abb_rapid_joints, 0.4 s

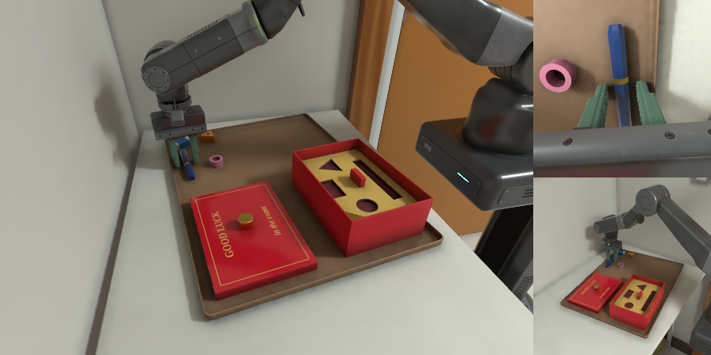R joints 7 71 43 0 66 -108, 747 -150 22, 0 0 -100, 98 18 0, 32. Torso joints 434. Base. Camera 670 538 433, -14 -81 -58, -98 18 -2
MoveAbsJ [7.0,71.0,43.2,0.2,65.8,-107.7], vmax, fine, tool0;
g_MoveTo 32.1;
Set_torso [433.8];
Set_base [0.0,0.0,0.0];

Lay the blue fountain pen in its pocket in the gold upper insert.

MoveAbsJ [7.0,70.8,43.8,0.1,65.0,-107.7], vmax, fine, tool0;
g_MoveTo 8.1;
